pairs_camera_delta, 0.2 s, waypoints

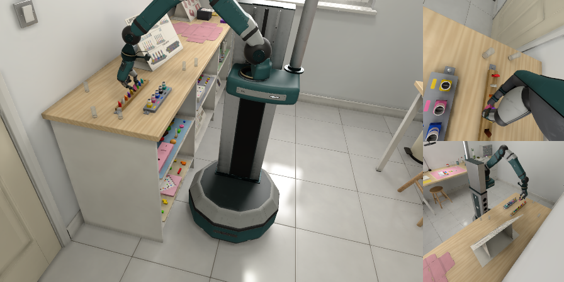R -359 -254 1315, 18 43 88, -72 67 -18, 2, tips 15 34 124, 16 58 126, 6 44 68. Base. Camera 1526, 6 -78 -62

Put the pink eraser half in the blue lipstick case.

position x=+13 y=-2 z=+4 rotation rx=+3.5 ry=-8.7 rz=-16.2 grip=-2 thumb thumb_x=+1 thumb_y=+6 thumb_z=-2 index index_x=+1 index_y=-5 index_z=-2 middle middle_x=+0 middle_y=+0 middle_z=+1 | base forward=+1 left=+0 turn_left=+0.0
